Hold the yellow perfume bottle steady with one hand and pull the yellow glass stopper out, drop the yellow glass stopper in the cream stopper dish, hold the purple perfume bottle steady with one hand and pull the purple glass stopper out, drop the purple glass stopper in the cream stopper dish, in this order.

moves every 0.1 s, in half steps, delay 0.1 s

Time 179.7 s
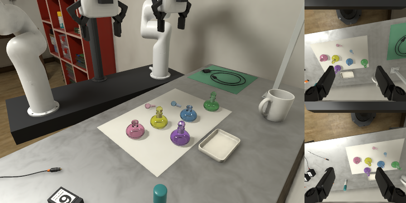C531 R467537392500600500581500559089e364483419 L521537429500600500581500559089e524481535

hold
R504504498502504499500 L498504496499496503500
R509508496504508500492 L499508492501490506500
R521520488512516501500 L498522481499478513500
R537530479518524501486 L495532469499466522500
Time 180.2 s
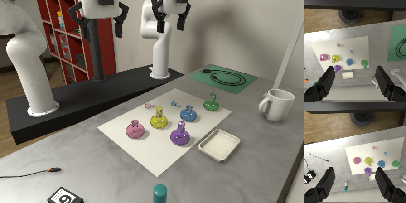C531 R469538392500600503584498555089e367482419 L520539427496600500576504565089e524481534

R547542473525532502500 L494544461498456529500
R554544469527536501480 L493550455497452532496
R556546468527538501500 L494554452498450534500
R558548468524538500479 L491554449498450534500
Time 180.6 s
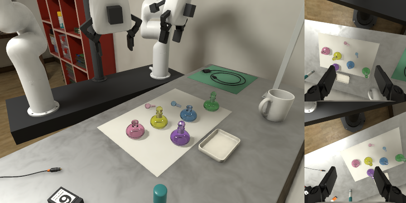C531 R479547386501598521594492532069e383480419 L519548418476597494550517585085e523480528

R557548466526538499500 L492554449496450535500
R560548467526536499494 L492554449496450535500
R559546465526538499500 L494554448496448535500
R559546469527538501493 L492552447496448535497
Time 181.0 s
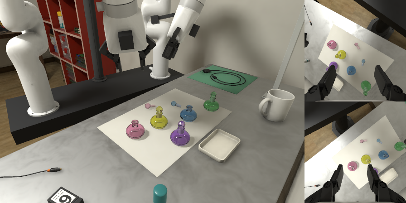C531 R491556379508593536599490505056e401482419 L517559408458589482513526596085e522480521

R552544470529540500500 L495552450497448532500
R550544474528540499493 L496552451497450532496
R545542478528540499500 L492550453496448535500
R540538482529540500495 L495548454496448535500
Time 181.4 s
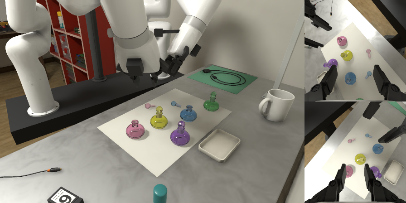C531 R501565374519585549597492476043e415487415 L516569398448578464473525593081e521481514

R530532489529538500500 L495546459496448535500
R522524495524534500500 L494542461497448532500
R513516501517526499500 L492538468497448532500
R507510501513518499500 L493532470497448532497
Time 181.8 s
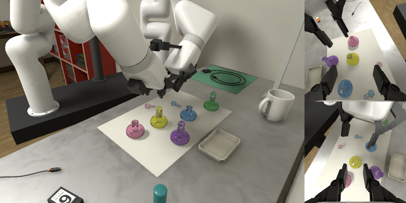C531 R506571372531576557589499454038e420490412 L515577390448565444437516576081e519482507

R501504502 L497530479496452530500
R500502500 L497522484497456528500
L496516491498466521500
L498506495499478513500
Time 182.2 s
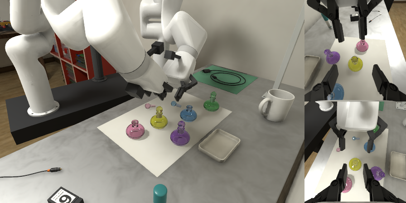C531 R506571372533574558587500451038e420490412 L514582386456555429416502554078e518483503

L499502498499490507500
L502502499499496503500
hold
hold
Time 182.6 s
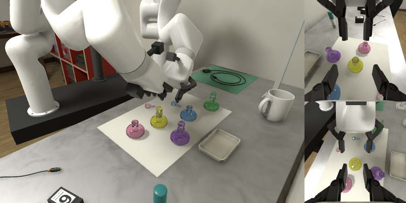C531 R506571372533574558587500451038e420490412 L514582386458553427413500550078e517483503

hold
R502508504 L494514492
R503520507 L491530484
R508534512e516508506 L483554477
R510542517 L482562471
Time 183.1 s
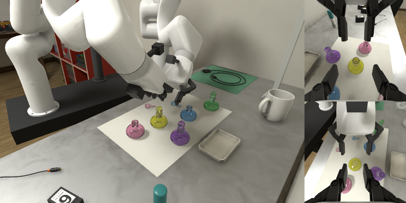C531 R507574373533574558587500450038e421491413 L513586384458553427413500550078e516485497

R511546519 L482564471
R507546516500502500500 L487550475
R508538514 L493534484e484520468
R508532512 L493522490500500500474
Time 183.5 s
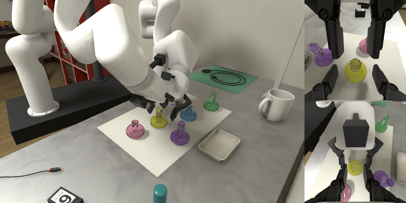C531 R509583376533574558587500450038e424493413 L510598379458553427413500550078e513490486

R506520508 L496510495
R502514505
hold
R500502500
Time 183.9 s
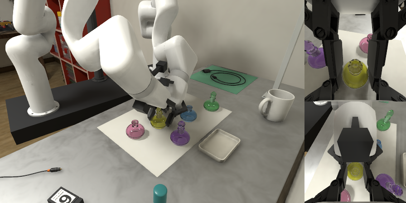C531 R510587378534574558587500450038e425493413 L509600378457553427413500550058e512491485

hold
R500500500500500500474
L500500500500500500490
hold
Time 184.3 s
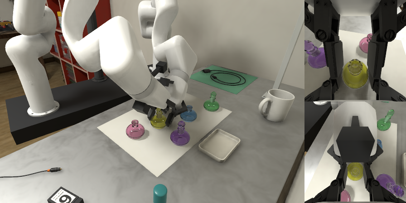C531 R510587378534574558587500450028e425493413 L509600378458553427413500550058e512491485

hold
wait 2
R500498500
R500492500
R500486500
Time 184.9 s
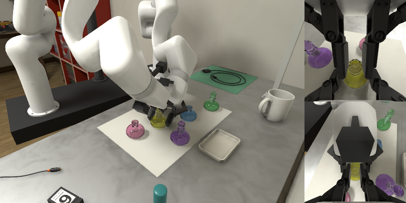C531 R510587378534574558587500450021e425493413 L509600378458553427413500550058e512491485

R500478500
R500476500
R500470500
R502470499
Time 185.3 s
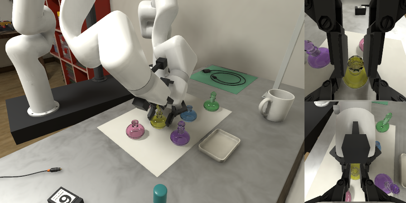C531 R510582378534574558587500450021e423492414 L509600378458553427413500550058e512491485

R500476500
R500484500
hold
hold
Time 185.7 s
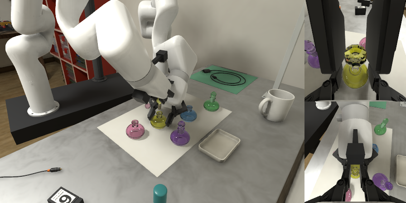C531 R509578378534574558587500450021e421491414 L509600378458553427413500550058e512491485

hold
R512496492
R527492481
R554492463
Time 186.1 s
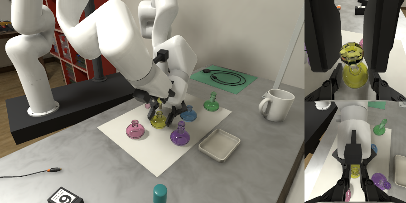C531 R512577376534574558587500450021e423492413 L509600378458553427413500550058e512491485

R572496446499502503500e565556469
R587504435496510506500e569566467
R592508432489520509500e560566473 L500500500
R589514434482532514500
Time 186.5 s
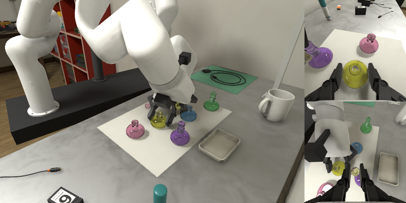C531 R528578364533578553583502445021e436505407 L509600378458553427413500550058e512491485

R584518438480540518500
R575524442477544521500
R567532448475544522500
R556536458476540520500
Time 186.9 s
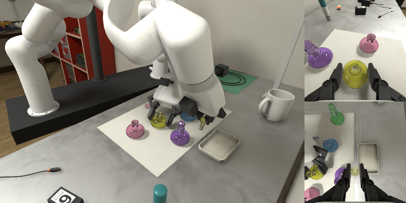C531 R543582353533589532564504424021e445516405 L509600378458553427413500550058e512491485

R544538467481534515500
R528536479486522508500
R512528488493512503500
R504514494
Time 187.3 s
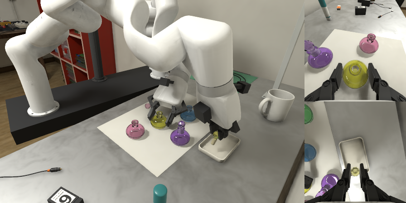C531 R549589348530594518551500414021e449524405 L509600378458553427413500550058e512491485

R501506497
hold
hold
hold
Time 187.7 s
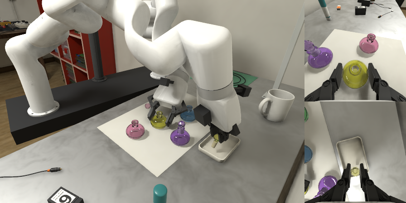C531 R550590348530594518550500414021e449524405 L509600378458553427413500550058e512491485

R500504500
R500512500
R500518500
R500520500500500500515
hold
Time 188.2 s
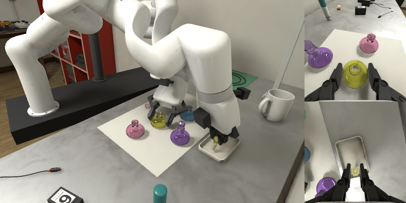C531 R550593348530594518550500414021e449525405 L509600378458553427413500550058e512491485

hold
hold
R498498501498500501503
R497486499
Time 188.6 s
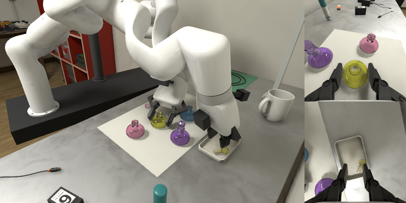C531 R549594348530594517550500414039e449525405 L509600378458553427413500550058e512491485

R494470501500500500508
R476448500504500494500e484458518
R455434503509500485507 L500500500500500500519
R437436506516500473500
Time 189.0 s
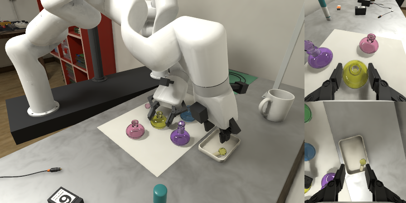C531 R545584348534592519550499414053e446517409 L509600378458553427413500550059e512491485

R424452506522500466507 L502498499500500500514
R419474510524500461500 L505486502
R423480515527500457507 L512468503500502500488
R422492513528500455500 L526440495505508496500
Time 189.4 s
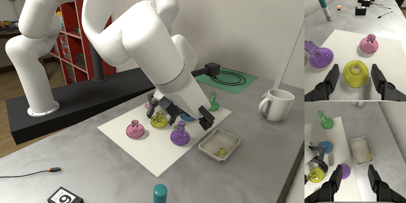C531 R530577350557576532550499414066e432499410 L510597378457553427414500551066e513490487

R424504507527500457508e454470481 L540424482512518488491
R440518512524500461500 L550412465517530484500
R459526512520498467503 L553420457521538479492
R476532506513500481500 L553430452524540476500
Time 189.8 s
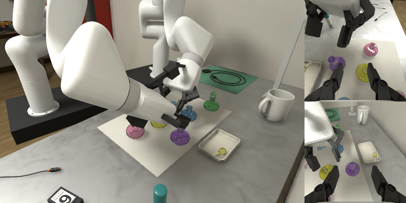C531 R518579353574552543550499413077e425495406 L519581372451564441424503565050e516488490

R491526504507500490500 L550436451526542475492
R502512505 L544454456524540476500
L539470461521534479494
L521490473514524487500
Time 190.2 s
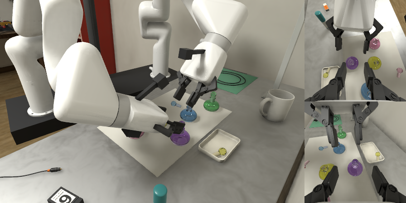C531 R517583353577547544550500413077e426496405 L528571363451580466444501583036e518495479

L511500480508514492500
hold
hold
hold
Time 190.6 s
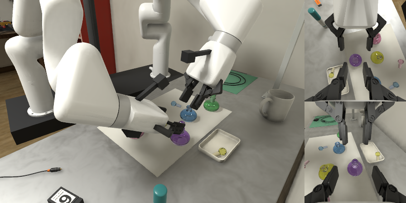C531 R517583353576547544550500413077e426496405 L529571361452583472450500586036e519498475

hold
hold
R507514506 L497510499
R516532511 L494520496
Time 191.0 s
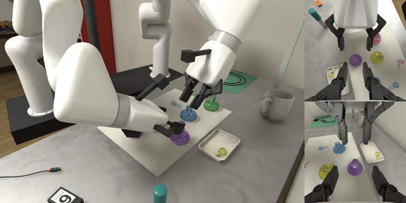C531 R517583353577547544550500413077e426497404 L529572361452583471449501586036e519498475

R528554518 L489536494
R532560517 L488544492e490516483
R532560517 L487546490
R526552515 L488548492
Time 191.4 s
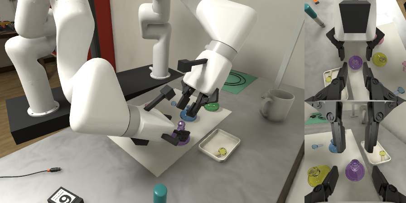C531 R523595357576547544550500414077e432502403 L527580359452583472450500586036e517501472

R519532509 L488540492500500500500
R510522507500500500475 L489534494
R505510502 L493524494
L497512497
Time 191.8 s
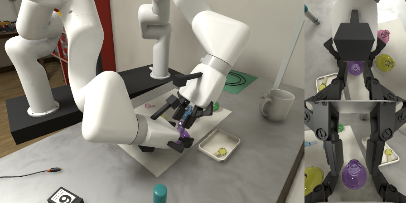C531 R525600358576547545550500414066e435505402 L525587358452583472450500586036e517504469

L500506500
hold
hold
L500500500500500500476
